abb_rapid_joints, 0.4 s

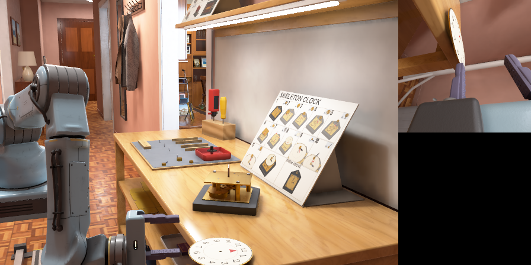R joints 71 67 -8 96 -26 -107 -38, 367 -550 20, 98 -22 0, 0 1 100, 58. Torso joints 503. Base. Camera 180 -1253 387, 32 93 -19, 95 -32 0
MoveAbsJ [70.9,67.5,-8.4,95.6,-26.4,-107.4,-37.6], vmax, fine, tool0;
g_MoveTo 57.6;
Set_torso [503.3];
Set_base [0.0,0.0,0.0];

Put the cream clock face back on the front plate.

MoveAbsJ [69.1,69.5,-7.7,93.6,-25.2,-105.9,-38.8], vmax, fine, tool0;
Set_base [0.0,0.1,0.0];
